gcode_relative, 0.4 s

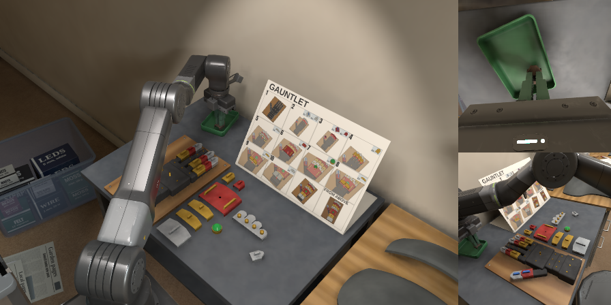R 716 385 25, 0 0 -100, 6 -100 0, 5. Base. Camera -113 -556 1057, 49 53 -69, 73 -68 0

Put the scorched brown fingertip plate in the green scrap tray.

G91 G1 X-0.1 Y-0.2 Z-6.3 A-0.4 B-0.3 C0.0 S19.8
